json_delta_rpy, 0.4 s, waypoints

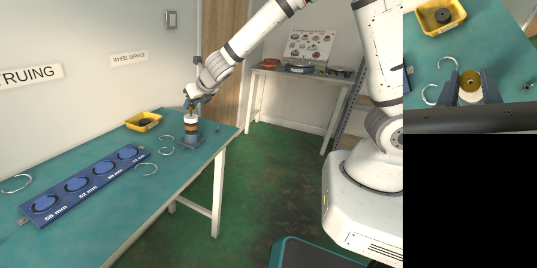R 665 0 171, 61 -29 -74, -43 -90 0, 29. Base. Camera 295 647 460, 39 -78 -49, -89 -45 1

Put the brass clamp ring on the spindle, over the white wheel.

{"arm": {"position": {"x": 0.6, "y": 0.7, "z": -17.8}, "grip": 0.01}, "base": {"forward": 0.2, "left": 0.0, "turn_left": 0.0}}
